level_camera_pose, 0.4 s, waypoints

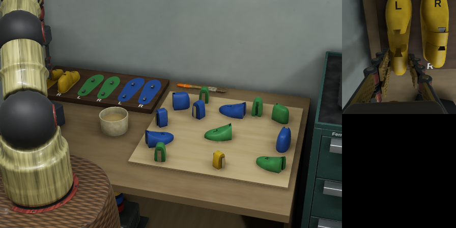R -487 960 1834, 0 100 1, 96 0 -28, 32. Base. Camera 1822, -1 53 85, 100 2 0
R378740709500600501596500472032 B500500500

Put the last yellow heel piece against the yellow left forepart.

R378744709499600501596501471000
